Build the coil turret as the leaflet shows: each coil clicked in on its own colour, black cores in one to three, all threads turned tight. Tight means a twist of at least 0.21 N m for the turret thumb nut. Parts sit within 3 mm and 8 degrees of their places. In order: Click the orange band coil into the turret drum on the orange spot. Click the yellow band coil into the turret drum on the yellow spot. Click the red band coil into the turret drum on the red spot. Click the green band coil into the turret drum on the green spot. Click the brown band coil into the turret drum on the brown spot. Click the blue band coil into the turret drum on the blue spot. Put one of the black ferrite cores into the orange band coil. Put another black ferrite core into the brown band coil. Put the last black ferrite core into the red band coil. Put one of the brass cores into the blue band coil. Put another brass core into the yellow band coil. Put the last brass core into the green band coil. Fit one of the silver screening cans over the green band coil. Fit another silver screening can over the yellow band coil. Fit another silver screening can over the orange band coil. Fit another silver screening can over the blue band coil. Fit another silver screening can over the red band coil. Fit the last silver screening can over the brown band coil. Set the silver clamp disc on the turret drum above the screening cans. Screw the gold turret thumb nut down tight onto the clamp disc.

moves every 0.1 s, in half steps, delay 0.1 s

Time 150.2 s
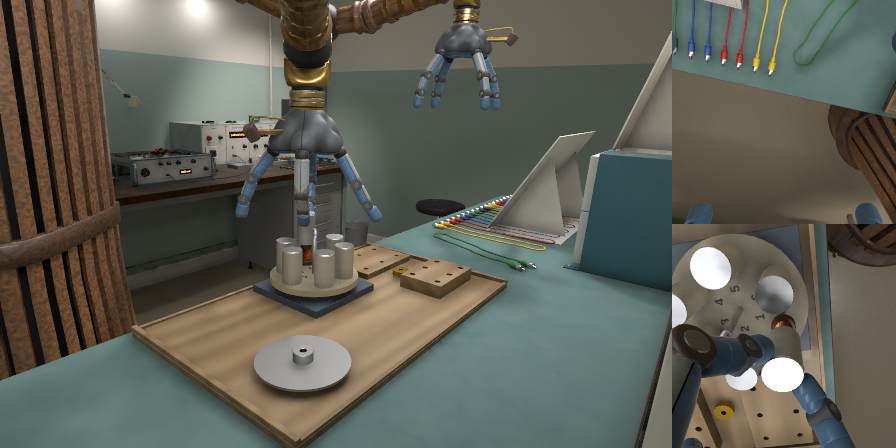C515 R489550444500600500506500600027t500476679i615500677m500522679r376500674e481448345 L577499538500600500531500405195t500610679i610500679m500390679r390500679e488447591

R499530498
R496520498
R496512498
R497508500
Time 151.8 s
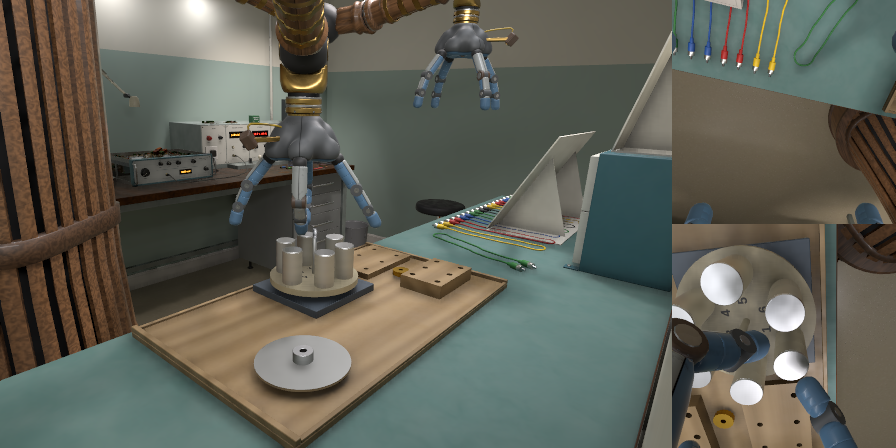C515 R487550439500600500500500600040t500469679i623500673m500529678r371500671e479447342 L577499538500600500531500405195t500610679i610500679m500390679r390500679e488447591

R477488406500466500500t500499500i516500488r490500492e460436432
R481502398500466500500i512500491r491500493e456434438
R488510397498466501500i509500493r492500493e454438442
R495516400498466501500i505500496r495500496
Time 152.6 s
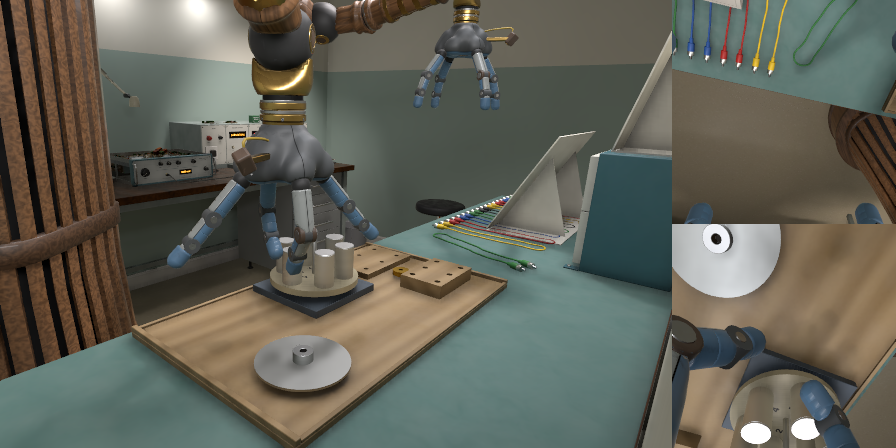C515 R485553397500600500450500586046t500467679i645500659m500533679r357500661e460422317 L577499538500600500531500405195t500610679i610500679m500390679r390500679e488447591

R523534409500468500500i501500499e440524466
R525534422499472498500r496500496e440540468
R525534438499478498500e457540480
R516528459499486498500e481530495
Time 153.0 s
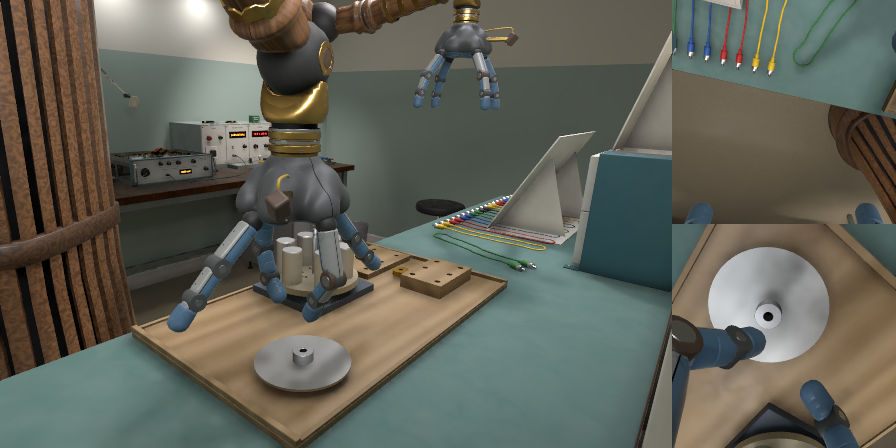C515 R490561378500600500431500573046t500467679i646500657m500533679r357500660e446426309 L577499538500600500531500405195t500610679i610500679m500390679r390500679e488447591

R508520481499492498500e489526499
R504510495r496500496
hold
hold
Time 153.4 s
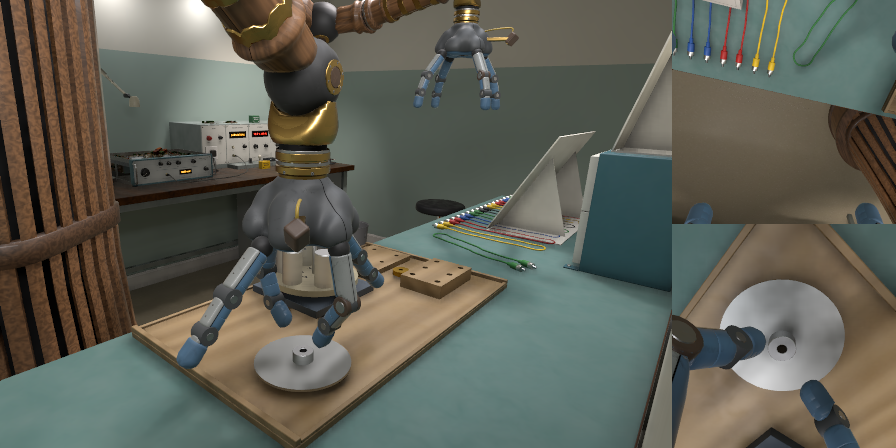C515 R493565373500600500427500569046t500467679i646500657m500533679r357500660e442431308 L577499538500600500531500405195t500610679i610500679m500390679r390500679e488447591

Rr497500497
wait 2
R497498502r497500497
R498498504
hold
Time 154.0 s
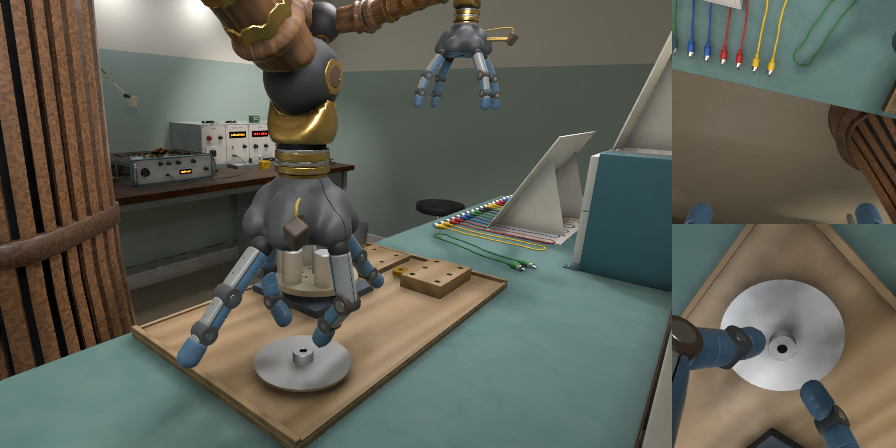C515 R493565373500600500428500569046t500467679i646500657m500533679r358500661e442431308 L577499538500600500531500405195t500610679i610500679m500390679r390500679e488447591

Rr497500497
hold
hold
R497520500t500504500m500495500r495500496
R499538498
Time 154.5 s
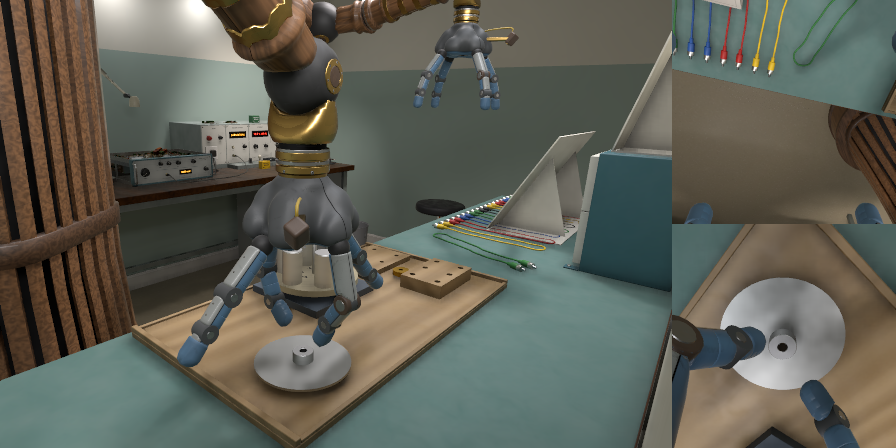C515 R493566374501600500428500569046t500467679i646500657m500533679r359500662e442431308 L577499538500600500531500405195t500610679i610500679m500390679r390500679e488447591

R499538498t500504500m500495500e492548506
R500528500t500504500m500495500e477552500
R498516501t500504500m500495500e483538501
Rt500504500m500495500e497516502
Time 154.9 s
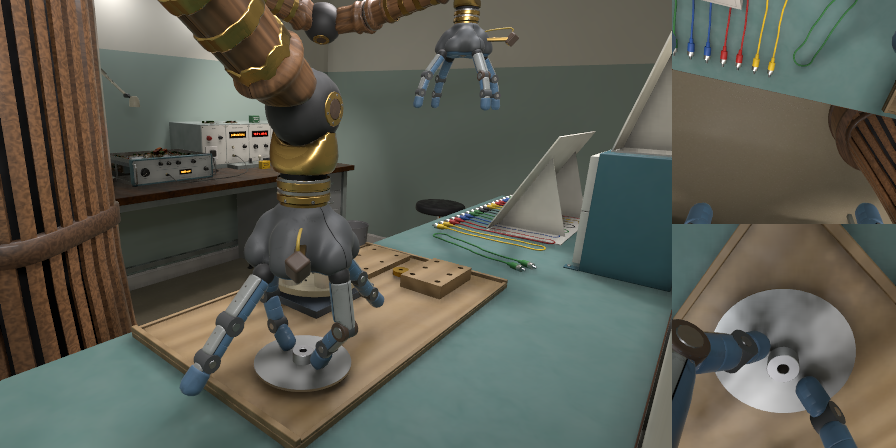C515 R493573373500600500428500569034t500473679i646500657m500527679r356500659e440440308 L577499538500600500531500405195t500610679i610500679m500390679r390500679e488447591

Rt500504500m500495500
Rt500504500m500495500
Rt500499500m500495500
Rm500495500
